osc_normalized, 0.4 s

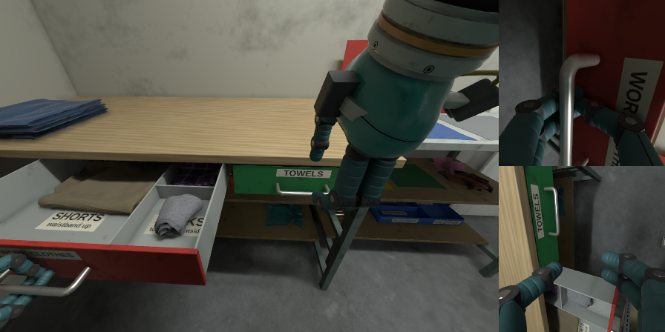R 388 -97 920, 42 3 -91, -91 -2 -42, 46, tips 0 -32 145, 12 31 146, -12 31 146. L 361 381 719, 78 -4 -62, 62 -3 78, 0, tips 0 -1 141, 12 -6 145, -12 -6 146. Base. Head 0 33. Camera 196 0 1055, 84 0 -54, 0 -100 0

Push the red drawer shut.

[0.000, 0.000, 0.000, 0.000, 0.000, 0.000, 0.27, 0.000, 0.000, 0.000, 0.000, 0.000, 0.000, 0.000, 0.000, 0.000, 0.127, 0.000, 0.000, 0.003, 0.000, 0.006, 1.00, 0.000, 0.000, 0.000, 0.000, 0.000, 0.000, 0.000, 0.000, 0.000, 0.000, 0.000, 0.000, 0.000, 0.000]
